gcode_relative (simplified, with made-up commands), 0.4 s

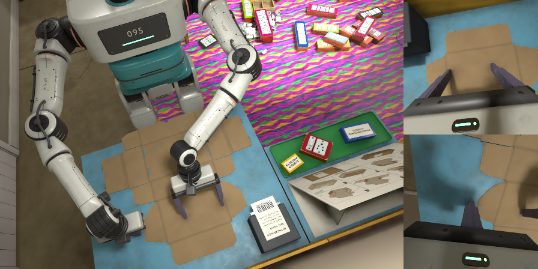R 628 -209 12, 0 2 -100, 0 100 2, 0. L 625 27 19, 43 0 -90, 1 -100 0, 120. Base. Camera 811 48 917, -45 6 -89, 30 95 -9

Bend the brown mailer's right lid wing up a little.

T1 G91 G1 X-0.7 Y15.0 Z-0.8 A0.0 B0.0 C0.0 S0.3
T2 G91 G1 X0.0 Y0.0 Z0.0 A0.0 B0.0 C0.0 S120.5
